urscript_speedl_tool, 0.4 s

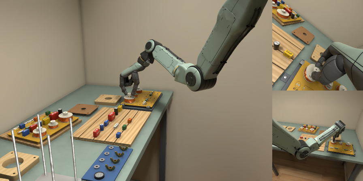R -38 429 1320, 0 100 -1, -96 1 29, 6, tips 21 40 148, 21 76 149, 8 53 80, -13 50 71. Camera 503, 0 30 95, 100 1 0

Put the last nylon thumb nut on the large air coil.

speedl(in_tool([-0.001, -0.001, 0.005, 0.00, 0.00, 0.00]), a=5)
rq_move(255)
set_thumb([0.000, 0.000, 0.000])
set_index([0.000, 0.000, 0.000])
set_middle([0.000, 0.000, 0.000])
set_ring([0.000, 0.000, 0.000])
